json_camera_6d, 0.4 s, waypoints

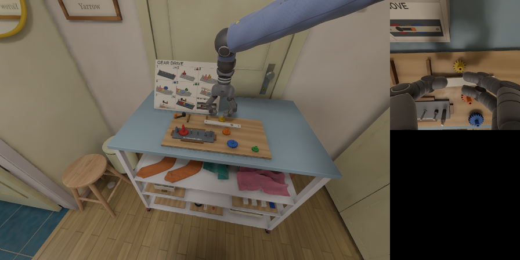R 136 -85 785, 1 75 66, 97 15 -20, 28, tips 0 -26 159, 15 25 160, -15 24 160. Base. Camera 526, 0 -75 -66
{"arm": {"position": [0.136, -0.085, 0.785], "rotation": [0.248, -0.640, 0.727, 0.969, 0.153, -0.196], "gripper": 0.028, "thumb": [0.000, -0.026, 0.159], "index": [0.015, 0.025, 0.160], "middle": [-0.015, 0.024, 0.160]}, "base": [0.000, 0.000, 0.000]}

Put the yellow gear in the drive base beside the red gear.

{"arm": {"position": [0.150, -0.079, 0.800], "rotation": [0.031, -0.659, 0.752, 0.999, 0.014, -0.029], "gripper": 0.028, "thumb": [0.000, -0.026, 0.158], "index": [0.015, 0.025, 0.160], "middle": [-0.015, 0.024, 0.160]}, "base": [0.000, 0.000, 0.000]}
